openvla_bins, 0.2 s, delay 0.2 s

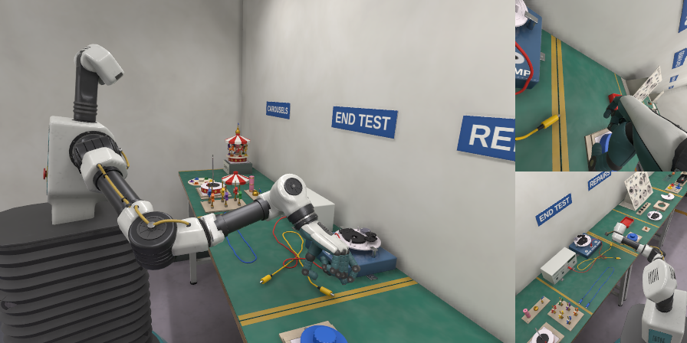R 159 249 667, -7 100 -5, 92 5 -39, 32, tips 15 15 108, 16 79 109, 6 43 75, -10 40 66, -21 39 59. Base. Camera 1281, 3 -97 -25

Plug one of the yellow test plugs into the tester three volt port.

128 129 130 132 139 127 47 130 137 126 130 120 127 128 128 128 128 128 128 128 128 128 128 128 128
